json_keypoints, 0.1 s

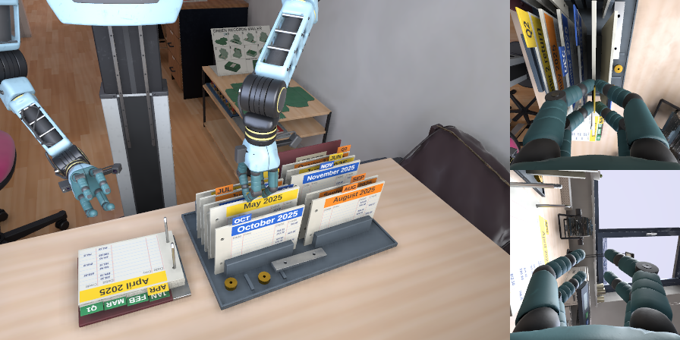R 452 -70 895, 91 39 12, -12 -4 99, 26, tips 19 -21 131, 19 21 131, -19 21 131, -19 -21 131. L 536 253 939, 1 0 -100, 98 19 1, 0, tips 18 5 130, 19 -6 131, -19 -6 131, -19 5 130. Base. Camera 1111 73 1438, -77 23 -59, 25 97 6
{"right": {"points": [343.1, -116.9, 880.4, 455.2, -68.9, 872.6, 449.8, -70.7, 918.0], "thumb": [18.8, -21.1, 131.0], "index": [18.6, 20.9, 131.2], "middle": [-18.6, 21.1, 130.8], "ring": [-18.6, -21.3, 131.3]}, "left": {"points": [535.4, 252.6, 1059.0, 546.0, 254.9, 939.1, 526.3, 251.1, 938.9], "thumb": [18.5, 5.0, 130.3], "index": [18.6, -6.3, 130.9], "middle": [-18.6, -6.4, 130.5], "ring": [-18.6, 5.0, 130.4]}, "base": [0.0, 0.0, 0.000]}

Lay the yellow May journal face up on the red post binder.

{"right": {"points": [368.0, -119.6, 908.6, 464.8, -45.0, 912.0, 458.8, -53.4, 956.7], "thumb": [19.1, -20.8, 130.9], "index": [18.6, 21.4, 131.1], "middle": [-18.6, 21.2, 130.8], "ring": [-18.6, -21.4, 131.3]}, "left": {"points": [535.4, 253.0, 1143.2, 545.7, 255.2, 1023.3, 526.0, 251.5, 1023.2], "thumb": [18.5, -18.8, 114.5], "index": [18.6, 29.7, 102.8], "middle": [-18.6, 28.5, 103.4], "ring": [-18.6, -28.8, 103.4]}, "base": [-0.1, 0.0, 0.000]}
